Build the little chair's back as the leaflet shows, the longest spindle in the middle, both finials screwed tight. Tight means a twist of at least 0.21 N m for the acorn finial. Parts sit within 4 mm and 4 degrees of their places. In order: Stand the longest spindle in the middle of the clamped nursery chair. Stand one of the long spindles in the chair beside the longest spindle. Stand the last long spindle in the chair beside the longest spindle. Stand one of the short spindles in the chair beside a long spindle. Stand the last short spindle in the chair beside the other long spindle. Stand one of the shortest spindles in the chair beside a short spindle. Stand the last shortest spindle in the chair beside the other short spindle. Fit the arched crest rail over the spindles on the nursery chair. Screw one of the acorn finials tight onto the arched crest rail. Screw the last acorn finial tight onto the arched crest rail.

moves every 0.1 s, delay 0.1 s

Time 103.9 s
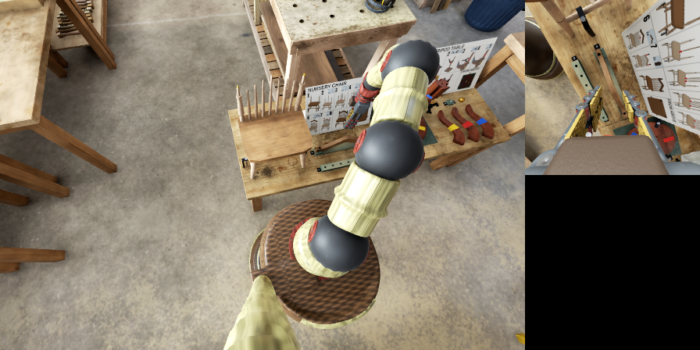C569 R609746417499600500507500600042e582600350

R517545497501483499500
R510540498501485499500
R504528499501489499500
R501517499501493499500
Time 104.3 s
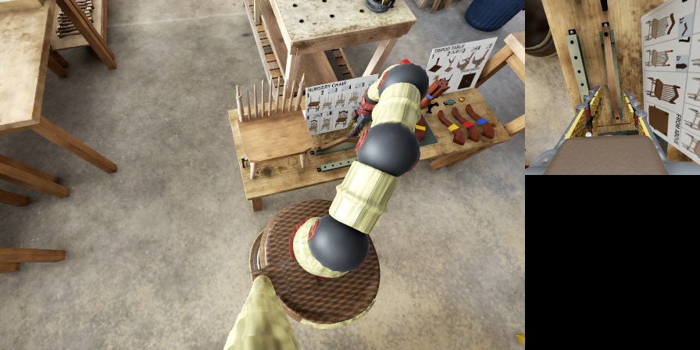C569 R617765415500600499482501598042e588617353

R499506500
hold
hold
hold
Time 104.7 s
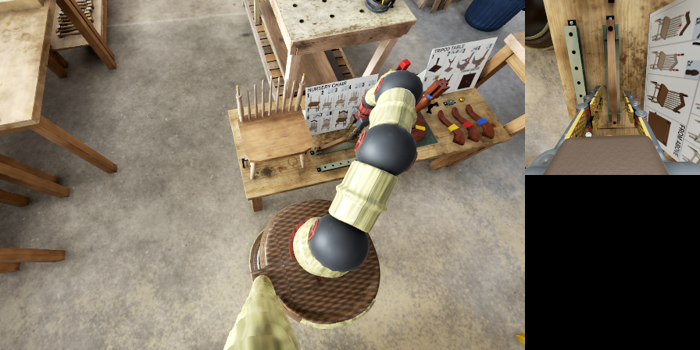C569 R618770416500600500476500597042e588622353

hold
hold
R499498499
R498498499
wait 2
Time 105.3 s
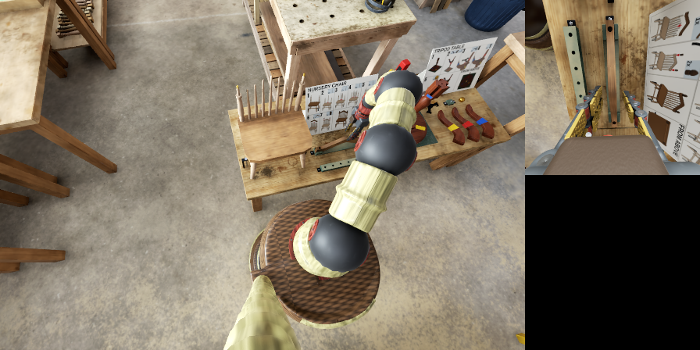C569 R617770416500600500476500597042e588622353

hold
R499504499
R499512499
R498522499500499501500
R498527499
